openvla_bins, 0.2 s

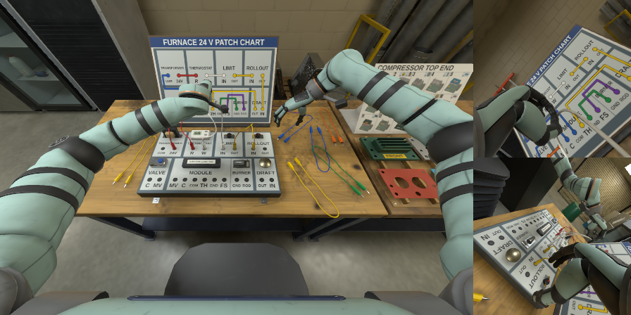R 180 -121 553, 0 58 81, -100 0 0, 55, tips 13 6 104, 20 73 105, 5 73 105. L -101 -222 596, -1 12 99, 1 99 -12, 0, tips 15 -33 91, 16 -43 92, 5 -37 56. Base. Head 0 49. Camera 571, 0 -58 -81

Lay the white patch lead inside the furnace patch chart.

128 128 128 128 128 128 173 128 128 128 128 128 128 128 128 128 128 119 156 138 130 128 1 128 128 128 128 128 128 128 128 128 128 128 128 128 128
